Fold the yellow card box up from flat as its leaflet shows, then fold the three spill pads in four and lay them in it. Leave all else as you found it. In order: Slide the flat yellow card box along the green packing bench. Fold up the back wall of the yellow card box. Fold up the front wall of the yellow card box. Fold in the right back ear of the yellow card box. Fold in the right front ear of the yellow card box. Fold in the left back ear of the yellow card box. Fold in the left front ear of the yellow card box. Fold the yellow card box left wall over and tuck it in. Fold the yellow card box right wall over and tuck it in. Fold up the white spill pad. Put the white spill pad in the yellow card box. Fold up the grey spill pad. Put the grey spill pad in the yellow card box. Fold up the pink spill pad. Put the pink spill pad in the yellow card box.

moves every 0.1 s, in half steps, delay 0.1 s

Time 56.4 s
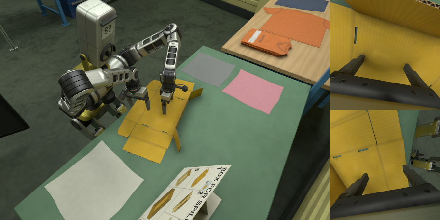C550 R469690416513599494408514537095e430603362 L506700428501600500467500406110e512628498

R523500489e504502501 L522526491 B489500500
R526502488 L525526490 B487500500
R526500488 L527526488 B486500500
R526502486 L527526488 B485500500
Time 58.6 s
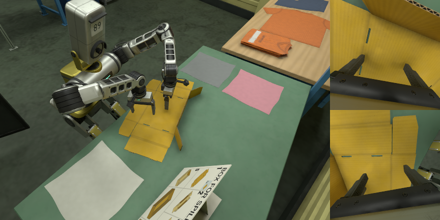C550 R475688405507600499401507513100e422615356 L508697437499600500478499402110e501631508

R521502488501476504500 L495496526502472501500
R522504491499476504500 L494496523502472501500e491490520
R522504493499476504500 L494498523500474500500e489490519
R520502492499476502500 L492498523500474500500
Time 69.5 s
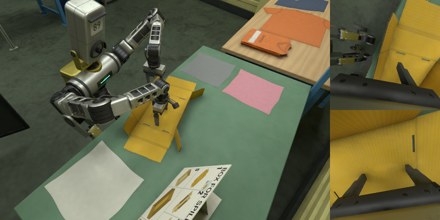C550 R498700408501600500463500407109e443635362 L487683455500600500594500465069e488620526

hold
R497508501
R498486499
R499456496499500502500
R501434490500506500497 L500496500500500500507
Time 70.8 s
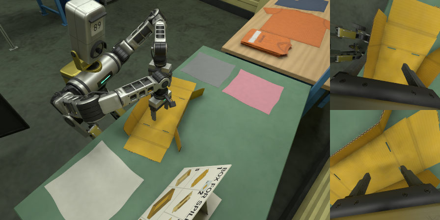C550 R496682398499600500435500424085e436627359 L496677450500600500594500465099e490619522

R504488470500530500500 L534510476
R508488471500530500494 L531516477500500500504
R513488470500528500500 L531520479e509504475
R515490469500528500494 L529524478
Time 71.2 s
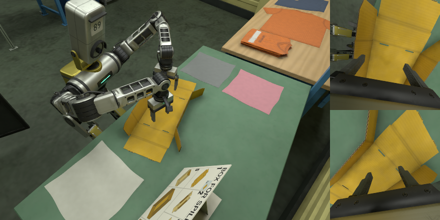C550 R497678391499600500420500440073e434625357 L503679445499600500594501465108e493620516

R520492469500530500500 L524530479
R523492470498530499494 L519534483
R526492469497530501500 L512538489
R528492470500530500494 L506540494
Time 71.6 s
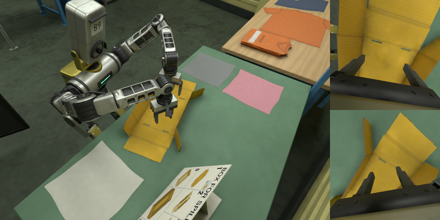C550 R501676385499600500409499459061e434625358 L508685441499600500594501465108e495622511

R530496470500528500500 L501544496
R532498471498528499494 L499544496
R533498473498530499500 L499544497
R533498473499530497494 L501540498e506508494
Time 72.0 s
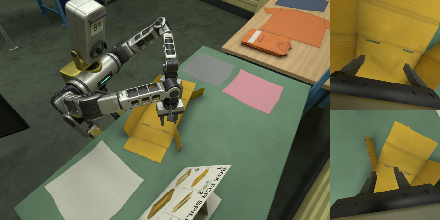C550 R507675378499600500402499480049e438627361 L509694439499600500594501465108e497625509

R533500473500528494500 L500524500
R534502476499528491494 L500508500
R536504477498528489500
R540506476498528489493
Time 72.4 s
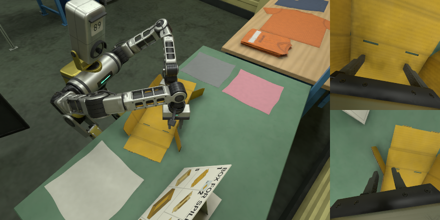C550 R514675372502600500400502502037e442630365 L509700439499600500594501465108e498626508

R541506474498528489500
R540508476497528490494
R542508477499526491500
R542510479499524491500
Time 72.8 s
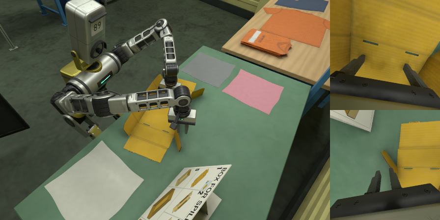C550 R523676367510599497403510522024e446633369 L509700439499600500594501465108e498626508

R526506486498516493500
R510502495
hold
hold
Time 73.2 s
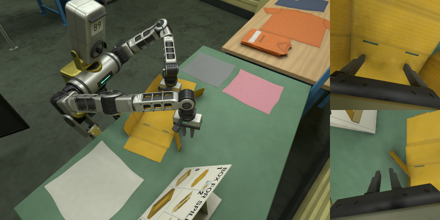C550 R528677364513599495407514534024e451638375 L509700439499600500594500465108e498626508

hold
hold
R498498499
R497498501 L497500501
hold
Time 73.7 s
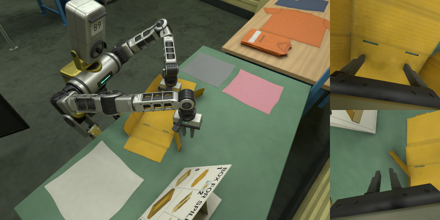C550 R528677364514599495407515533024e451638375 L509700439499600500594501465108e498626508

hold
hold
L502502501
L500508500
L500512500
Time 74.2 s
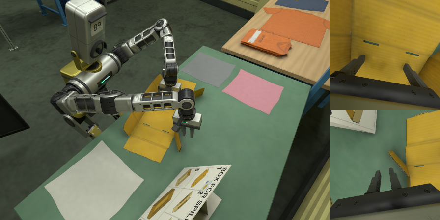C550 R528677364514599495407515533024e450638374 L509700440500600500594500465107e498626508

R500500500 L500516500
L500520500500500500503
L500524500
hold
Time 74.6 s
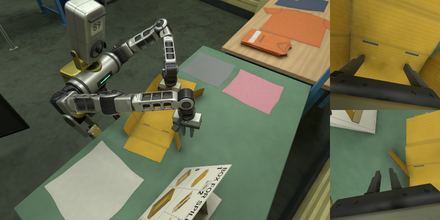C550 R528677364514599495407515533024e450637374 L509700439500600500594500465110e499626508

hold
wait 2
R504518499501506498500 L497526501
R508536501501510498500
R506552502
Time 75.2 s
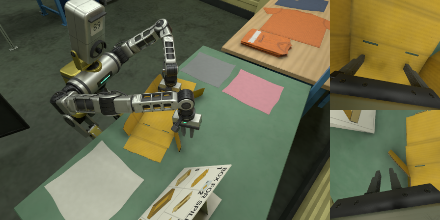C550 R528679364515599494408516536024e450637373 L509700439500600500594500465110e499627508

R502556505500502500506
R486540504501500503500e481492470
R468518506502500505514
R461504508504500508500
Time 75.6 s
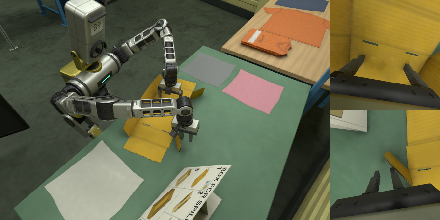C550 R526688365513599494409515538043e448639368 L509700439500600500594500465110e499627508

R462506510505500510514
R464508513505500515500
R465510515505500515512
R468508525504498512500
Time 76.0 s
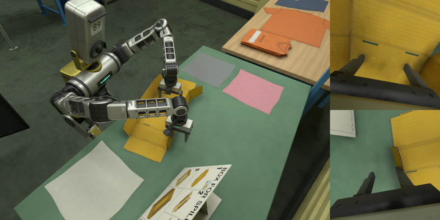C550 R518689368506600498408506539069e443635363 L509700439500600500594500465110e499627508

R469506534505498510504
R475502546
R484502562 L503526499
R497504569 L504524495
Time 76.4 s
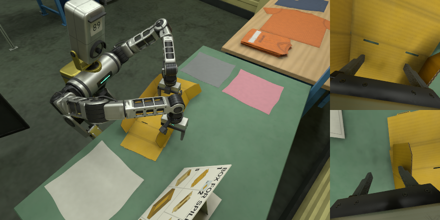C550 R512689372501600498407502538072e441633361 L508700440500600500593500463109e498627509

R506506566
R512506555
R515508558506502502484 L504524495
R513510534
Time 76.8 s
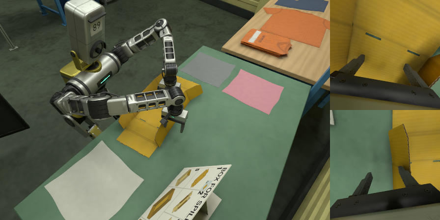C550 R513688382500600499407501537072e443632364 L508700440500600500593500464109e498627509

R509506512503504499480 L503524497
R506502500
R505502498502502501486
R505502498
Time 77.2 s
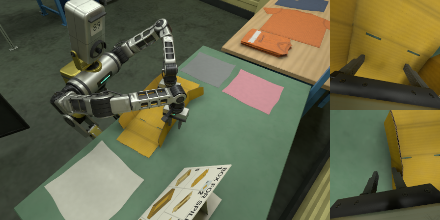C550 R514689385500600500408500538025e445633367 L508700440500600500593500464109e498627509

R505502498500500500490
R505502498
R505502498
hold
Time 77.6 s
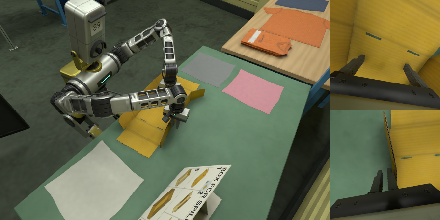C550 R515689385500600500408500538014e445633367 L509700440500600500593500464109e499627509

hold
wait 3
R505506498
hold
hold
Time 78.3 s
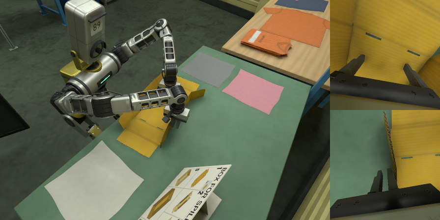C550 R515690385500600500408500538014e445633367 L509700440500600500593500464109e499627509

hold
R511506474502512505506
R516508448505524510500
R507514437506522513500 L503526497
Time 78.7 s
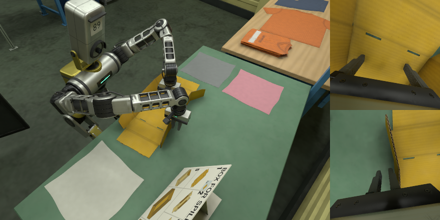C550 R516690381498600501410498544020e446635368 L509700440500600500593500464109e499627508

R495518437505510510500 L503526499
R487522436505504510500
R480524438505500510500
R471524445506500508500
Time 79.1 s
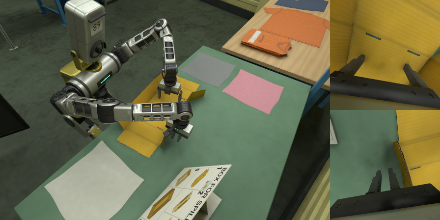C550 R514694368490599506414489550020e448641367 L509700440500600500593500464110e499627509

R461522454504500506500e471492451
R461514478
R465508503499500502500
R468504512
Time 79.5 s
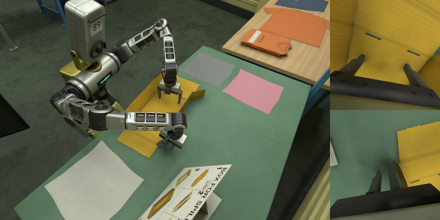C550 R506697361487599508414485550020e443640358 L509700440500600500593500464110e499627509

R469502508500500500504
R469500504
R470502502499500497510
R474502508498500495500
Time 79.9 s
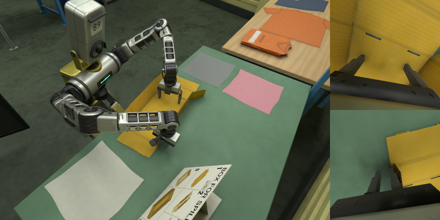C550 R499697363488599508414486550034e436636351 L509700440500600500593500464110e499627509

R481500517496500494514
R489500524498500495500
R495500526498500495514
R499500527
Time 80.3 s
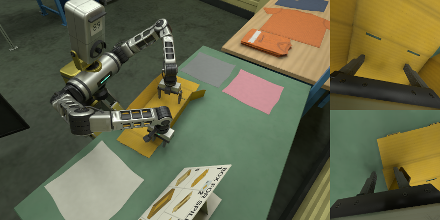C550 R495697367492600505414491550061e430633348 L509700440500600500593500464110e499627509

R502498530499500497514
R508498532497500497500e507486515
R511500529497500497500e509486518
R510502519
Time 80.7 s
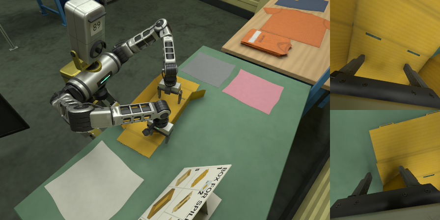C550 R495696373495600503414494550076e430630349 L509700440500600500593500464110e499627509

hold
hold
hold
R511498512501500498510
R518496528499500497514
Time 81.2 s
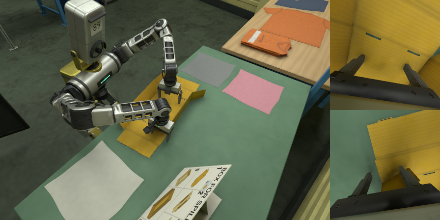C550 R496696375496600503414495550076e431630351 L509700440500600500593500464110e499627509

R518498538497500497500
R516500540497500497500
R514500539498500495500
R518500538498500495490
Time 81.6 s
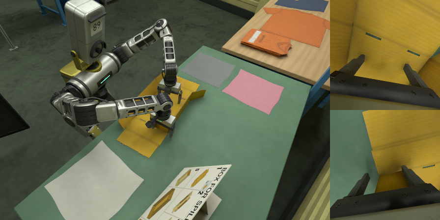C550 R499695382498600501413498550090e434629355 L509700440500600500593500464110e499627509

R527500537
R537500534500500500480
R532500522
R523502506502500501482
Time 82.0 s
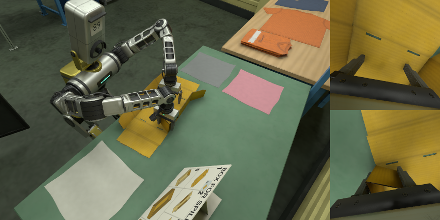C550 R504694390500600500413500550062e439629361 L509700440500600500593500464110e499627509

R517502495
R513502492500500500484
R511504493
R511504493500502500490
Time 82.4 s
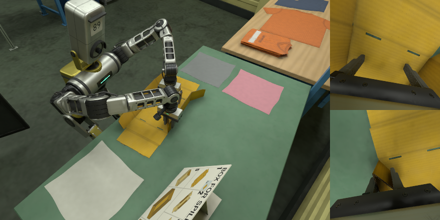C550 R508694390500600501413500550028e442631363 L509700440500600500593500464110e499627509

R511504493500500500490
R508502494500500500496
R506502496
hold
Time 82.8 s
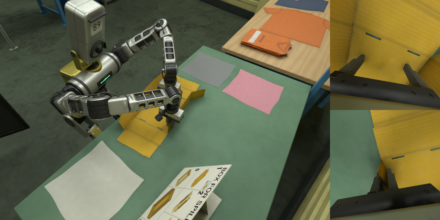C550 R509694389500600501413500550014e442632364 L509700440500600500593500464110e499627509

hold
hold
R499502502500500500522
R496500505500500500540
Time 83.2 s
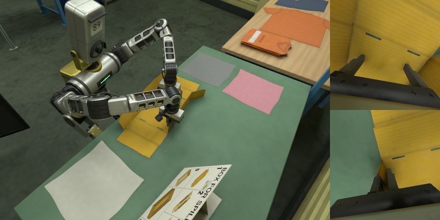C550 R509694389500600500414500550019e442632364 L509700440500600500593500464110e499627509

R492498506500500500527
R490498503500500500528
R486494491
R481488476
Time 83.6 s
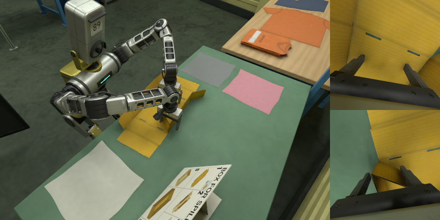C550 R507694390501600500413500550082e441630363 L509700440500600500593500464110e499627509

R474480461e469478474
R472476452
R474468448
R478462448499500502490
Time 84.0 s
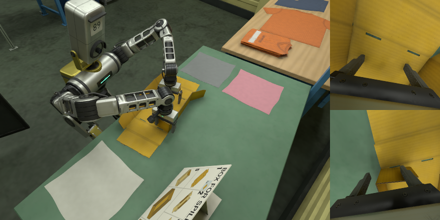C550 R501689381501600500414500550082e435627357 L509700440500600500593500464110e499627509

R479452452
R475448462499500502486
R460452482
R449464499
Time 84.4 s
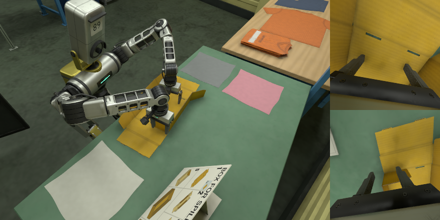C550 R495678372500600500413500550060e427623352 L509700440500600500593500464110e499627509

R464480504
hold
hold
R503504499
R497502501502500501497
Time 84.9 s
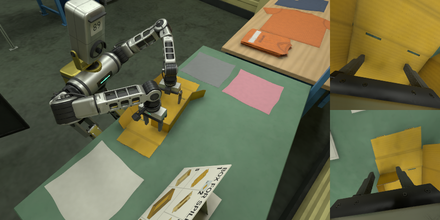C550 R489674373500600500414500550060e421620350 L509700440500600500593500464110e499627509

R472502513
R446502527500500500496e458482487
R431502533
R431502533500500500495
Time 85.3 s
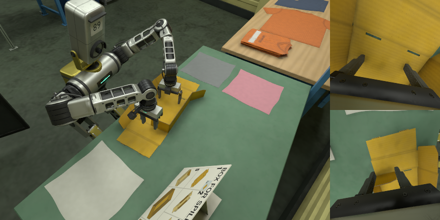C550 R483674376500600500413500550053e416619348 L509700440500600500593500464110e499627509

R431504533
R430504535501500503494
R430504535e458488494
R433504534501500503494e459486496
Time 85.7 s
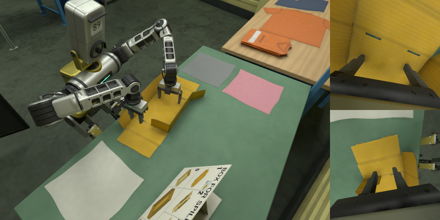C550 R467674384501600500413501550042e407616345 L509700440500600500593500464110e499627509

R433504534
R432506535500500500493
R432510535499500497500
R435516534497500497495
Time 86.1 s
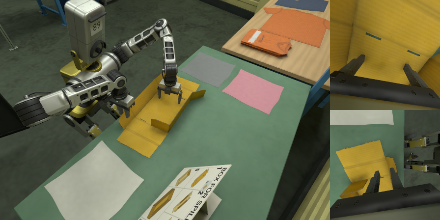C550 R452675391501600500414501550029e398614344 L509700440500600500593500464110e499627509

R444528531498500495500e475490506
R455544526498500495500e485490507
R473562516e507498505
R494568506
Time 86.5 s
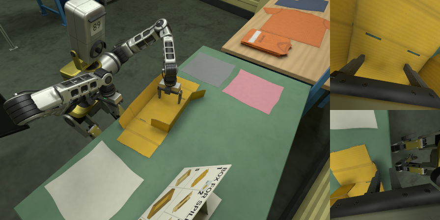C550 R439681398505600497414506550024e393612344 L509700440500600500593500464110e499627508

R515546493
R530518481501500503504
R530502475
R526498475501500503512
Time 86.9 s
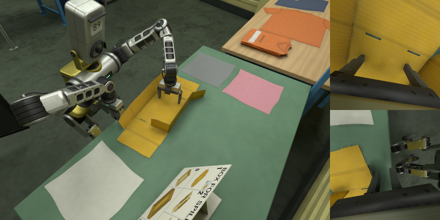C550 R441690397504600498414505550028e397614344 L509700440500600500593500464110e499627509

R526498486
R527500495499500502514
R528502504501500503500
R528502510501500503514
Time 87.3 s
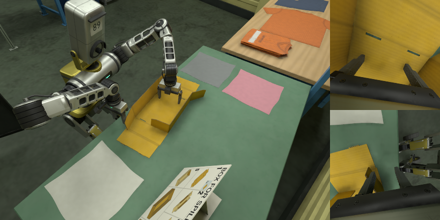C550 R446690394503600498414504550054e399616342 L509700440500600500593500464110e499627508

R526502518501498503500
R526502522501498503514e529490519
R525502526503498503500e531490521
R520502526e529492521
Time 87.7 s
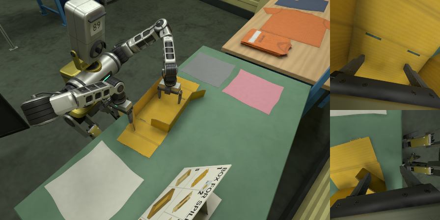C550 R451689397503600498414503551082e404614345 L509700440500600500593500464110e499627509

R512504519e521496514
hold
R501506504
hold
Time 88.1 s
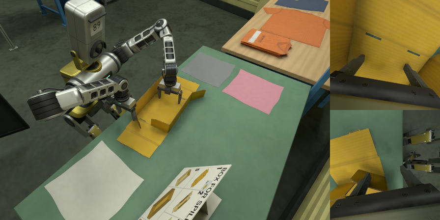C550 R454689400503600499414503551082e408613348 L509700440500600500593500464110e499627509

R499504502501498503503
R502492501
R504480499501498503507
R515480501501500503500
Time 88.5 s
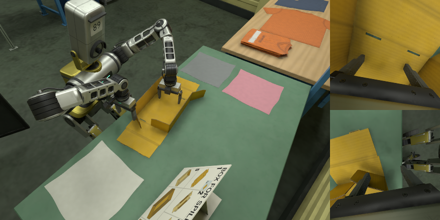C550 R454687400502600499414502550092e408613348 L509700440500600500593500464110e499627509

R524490504502500505506
R532498511
R532502518499500502504
R530502523500500500500
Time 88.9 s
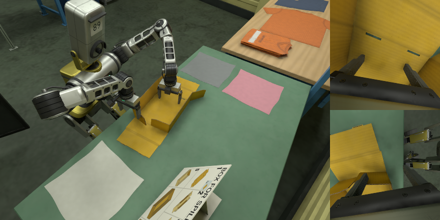C550 R459685402500600500414500550102e411613350 L509700440500600500593500464110e499627509

R526504528
R523508531
R522510535500500500494e529492532
R521512537e528492533
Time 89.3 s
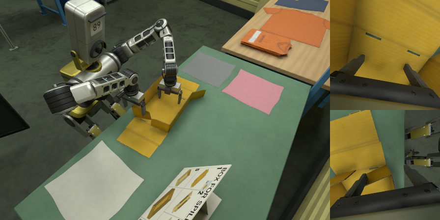C550 R463686408500600500414500550102e417612355 L509700440500600500593500464110e499627509

R518514534
R512510519
hold
R503502499
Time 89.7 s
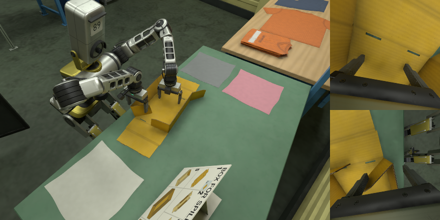C550 R466688414500600500414500550096e423612360 L509700440500600500593500464110e499627509

hold
hold
hold
R501508503500500500480
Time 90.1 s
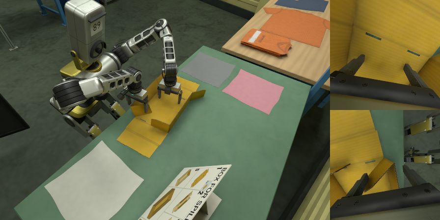C550 R466688414500600500414500550096e423612360 L509700440500600500593500464110e499627509

R501514503500500500462
R501516503
R504514501500500500483
R504514499
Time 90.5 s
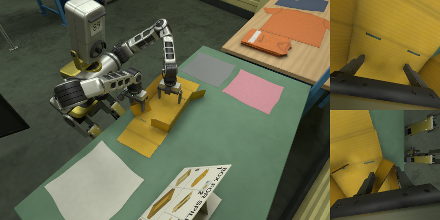C550 R466690414500600500414500550044e423612361 L509700440500600500593500464110e499627509

R505514498502500501485
R503514497
R505514498499500502490
R505514498499500502490
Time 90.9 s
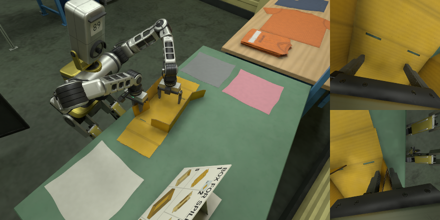C550 R466692414501600501414500550017e424613360 L509700440500600500593500464110e499627509

R504510499500500500497
R503506499
hold
hold
R513504494499500502522
